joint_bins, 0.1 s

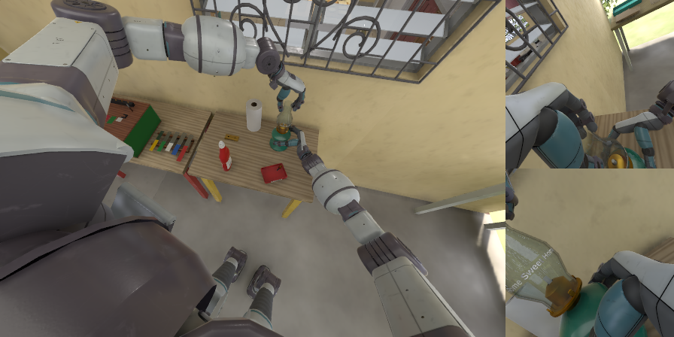R joints 50 14 -69 62 10 8 110, 725 205 80, 1 96 -28, 100 -2 -3, 104, tips 21 -11 152, 30 115 155, 6 112 155. L joints 93 55 -96 99 80 -38 1, 722 205 283, 0 -1 -100, -71 70 -1, 40, tips 21 -24 154, 34 -83 154, 9 -84 154. Torso joints 528. Base. Camera 132 33 834, 39 24 -89, 52 -85 0

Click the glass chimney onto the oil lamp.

127 130 129 131 128 127 127 255 128 125 126 128 134 127 128 133 128 130 129 130 130 130 125 128 108 128 130 128 128 125 128 128 125 128 128 128 128 128
